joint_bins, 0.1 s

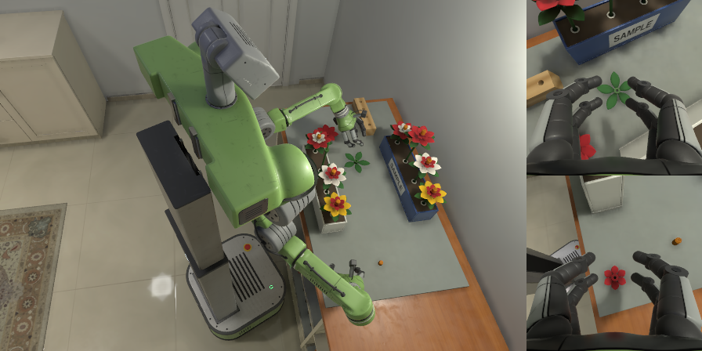R joints 73 -50 81 60 93 -148 30, 258 -353 106, 37 50 -78, 80 -60 0, 53, tips 18 -34 147, 18 35 147, -18 34 147, -18 -34 147. L joints -3 0 56 43 55 -88 66, 642 53 149, 38 -49 -79, -78 -62 1, 35, tips 18 26 146, 18 -25 146, -18 -26 147, -18 26 147. Torso joints 823. Base. Camera -186 -523 1314, 29 45 -85, 86 -51 2

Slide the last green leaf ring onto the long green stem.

128 128 128 128 128 128 128 106 128 128 128 128 128 128 128 128 128 128 128 128 130 136 119 122 126 136 121 71 128 128 128 128 128 128 128 128 128 128 128 128 128 128 128 128
